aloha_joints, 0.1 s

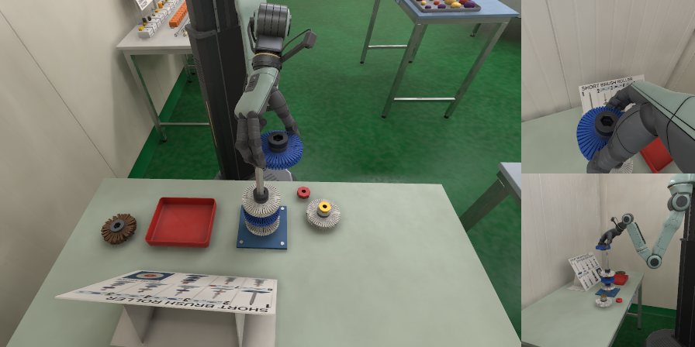R joints 24 16 140 -18 -111 54, 526 -232 378, 50 8 -86, 16 -99 0, 101, tips 18 -4 150, 31 116 150, 9 117 150, -14 52 67. Torso joints 662. Base. Camera 867 -500 783, -55 36 -75, 58 81 -4
[0.419, 0.271, 2.436, -0.309, -1.929, 0.949, 0.88, 0.018, -0.004, 0.150, 0.031, 0.116, 0.150, 0.009, 0.117, 0.150, -0.014, 0.052, 0.067, 0.662, 0.000, 0.000, 0.000]

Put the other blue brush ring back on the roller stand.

[0.520, 0.236, 2.473, -0.240, -1.923, 0.902, 0.75, 0.020, 0.035, 0.151, 0.029, 0.095, 0.151, 0.008, 0.095, 0.148, -0.013, 0.052, 0.067, 0.662, 0.000, 0.000, 0.000]
